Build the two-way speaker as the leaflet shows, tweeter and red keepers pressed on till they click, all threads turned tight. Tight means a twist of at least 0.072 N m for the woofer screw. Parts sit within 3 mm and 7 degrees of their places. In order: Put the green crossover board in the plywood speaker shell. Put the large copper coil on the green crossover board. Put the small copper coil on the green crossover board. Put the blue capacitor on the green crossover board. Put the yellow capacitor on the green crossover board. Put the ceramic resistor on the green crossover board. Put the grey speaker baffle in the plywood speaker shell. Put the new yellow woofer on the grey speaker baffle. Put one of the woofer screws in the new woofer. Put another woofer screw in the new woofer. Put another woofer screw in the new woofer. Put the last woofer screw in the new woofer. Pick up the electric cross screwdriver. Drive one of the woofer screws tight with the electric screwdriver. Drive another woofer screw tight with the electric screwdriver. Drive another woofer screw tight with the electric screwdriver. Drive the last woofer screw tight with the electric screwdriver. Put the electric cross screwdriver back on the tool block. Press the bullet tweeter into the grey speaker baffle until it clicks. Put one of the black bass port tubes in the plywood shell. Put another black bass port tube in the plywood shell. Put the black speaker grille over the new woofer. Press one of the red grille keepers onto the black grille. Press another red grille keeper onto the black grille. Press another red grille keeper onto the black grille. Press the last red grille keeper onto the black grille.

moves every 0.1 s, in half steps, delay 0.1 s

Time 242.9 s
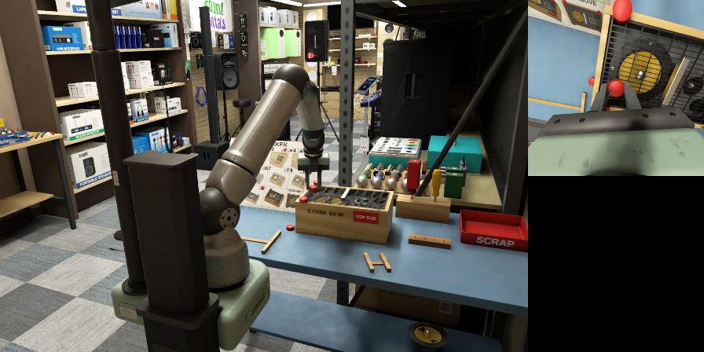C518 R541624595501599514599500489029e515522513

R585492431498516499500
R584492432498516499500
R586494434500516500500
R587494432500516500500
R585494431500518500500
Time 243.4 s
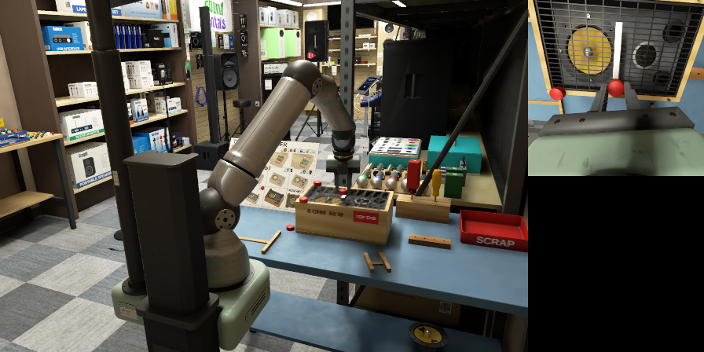C518 R565622576503599513597500474029e521519502

R584494432500516500500
R579498436500514500500
R569502444500514500500e528510471
R548502462500510497500
R528504477
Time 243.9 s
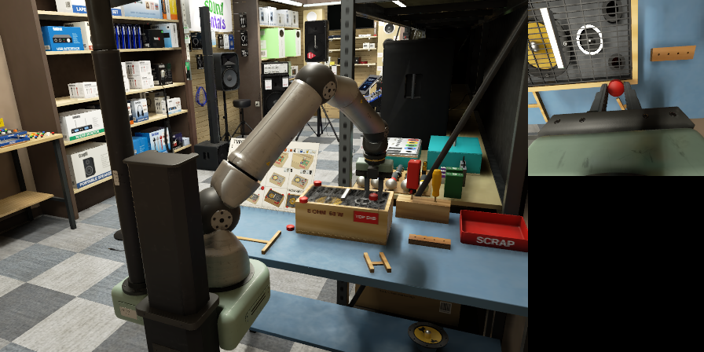C518 R586621559505599513592500461029e528521493

R512504492500502500500
R504502498
R500500500
hold
R500502500
R502510501
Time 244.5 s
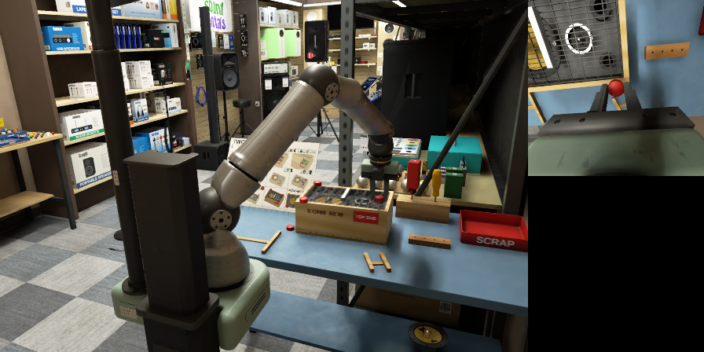C518 R588622557506599513591500459029e530522492

R500518503
R500526503
R500532500
R500532500
R500524500
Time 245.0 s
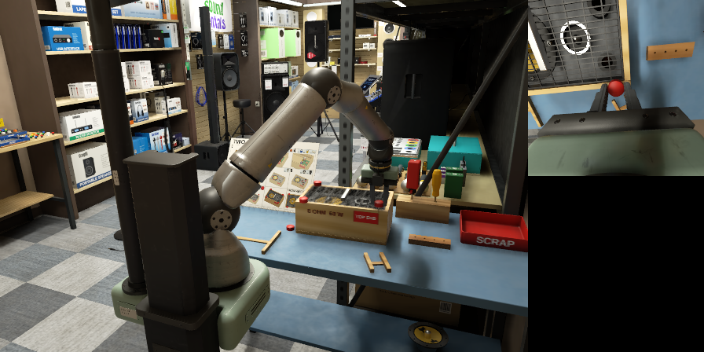C518 R589627558506599513591500459029e531524493

R500516500
R500514500
hold
hold
R500508500
R500504500
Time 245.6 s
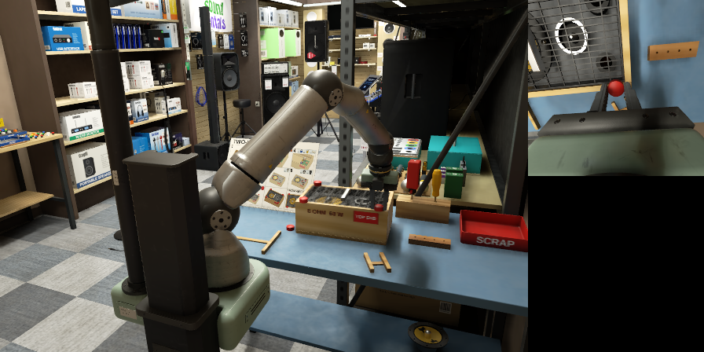C518 R589630557506599513591500459029e532525494

R500500500
R500496500
R500494500
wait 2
R500494500500500500510
R500494500500500500508
hold
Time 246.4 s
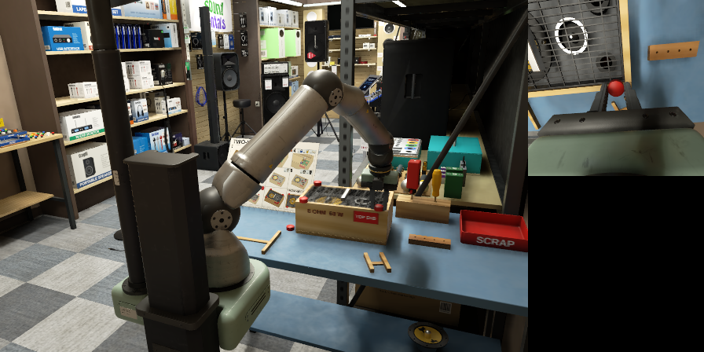C518 R589630557505599513591500459034e532525494

hold
R500502500
hold
hold
R499486502
R495472503500504500500
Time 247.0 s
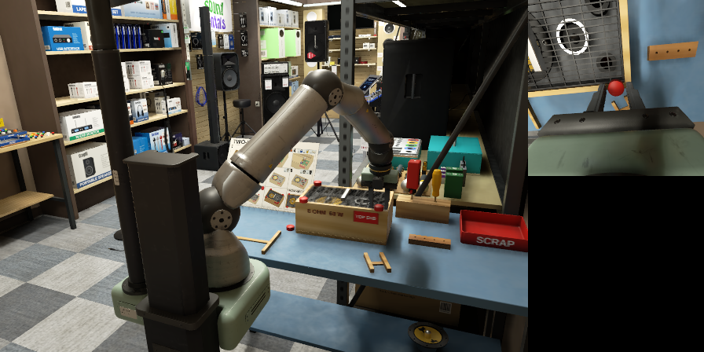C518 R589629558505599513591500459037e532525494

R477462512498514499500
R455464522497524497506
R432474534498538496500
R415488541497548495506
R406496546497552495500
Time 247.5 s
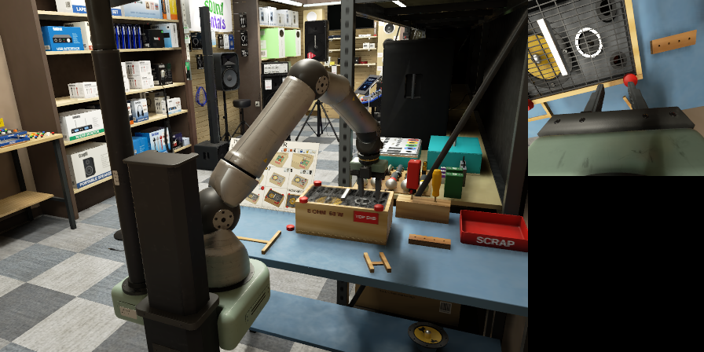C518 R579621562509599510582498443043e522518497

R404498547498554493500
R404498547501556493500
R404498547502554491500e432488539
R404498547503554490500e433494538
R404498547503554490500
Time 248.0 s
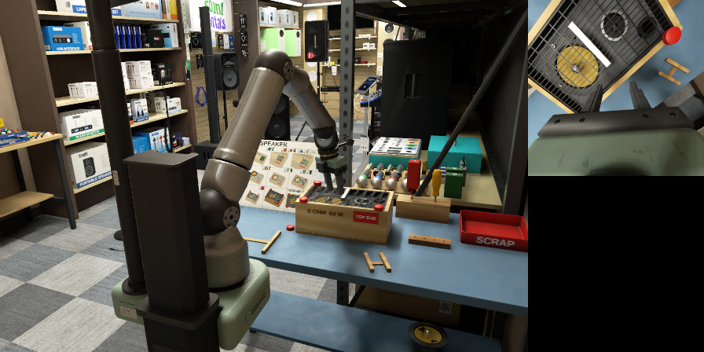C518 R553620575519598502544494410049e502512509

R404500547503554490500
R406502546505554488500
R410510544506550487500
R417522542506546487500
R439546532505534491500
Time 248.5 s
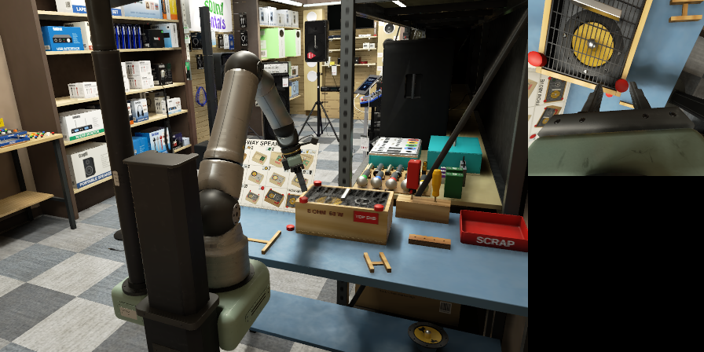C518 R527621587529595495495496400049e483513521

R459568520505522494500
R481580510503512497500
R493584502
R500584500
R500576500
